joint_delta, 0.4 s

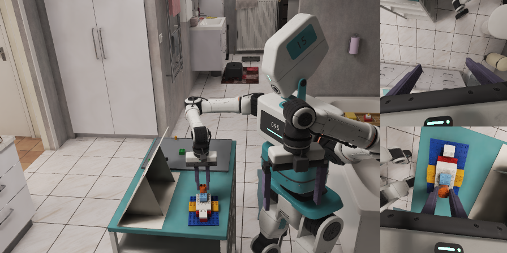R joints 86 40 -87 113 -93 91 11, 408 -144 94, 0 0 -100, 88 -48 0, 30. L joints 149 55 -123 76 -63 115 -92, 420 421 399, 0 0 -100, -94 34 0, 128. Torso joints 390. Base. Camera 971 1015 1016, -37 -82 -44, -90 43 -6

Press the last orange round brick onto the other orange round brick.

R488500493498486490499470 L499498500498500499499500 B500500500
